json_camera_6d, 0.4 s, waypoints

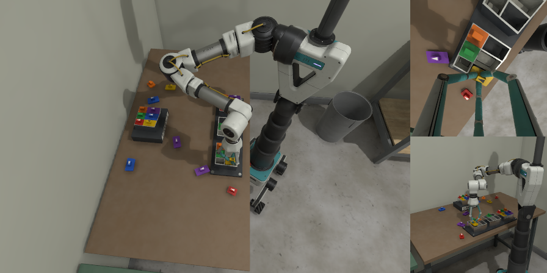R 121 109 1085, 6 51 86, 99 5 -10, 10, tips 0 -9 198, 10 6 199, -11 7 199. Base. Camera 1946, 0 -50 -86
{"arm": {"position": [0.121, 0.109, 1.085], "rotation": [0.094, -0.860, 0.502, 0.994, 0.052, -0.097], "gripper": 0.010, "thumb": [0.000, -0.009, 0.198], "index": [0.010, 0.006, 0.199], "middle": [-0.011, 0.007, 0.199]}, "base": [0.000, 0.000, 0.000]}

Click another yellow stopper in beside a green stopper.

{"arm": {"position": [0.119, 0.112, 1.092], "rotation": [0.104, -0.862, 0.496, 0.994, 0.074, -0.080], "gripper": 0.000, "thumb": [0.000, 0.000, 0.195], "index": [-0.014, -0.002, 0.189], "middle": [0.013, -0.002, 0.189]}, "base": [0.000, 0.000, 0.000]}
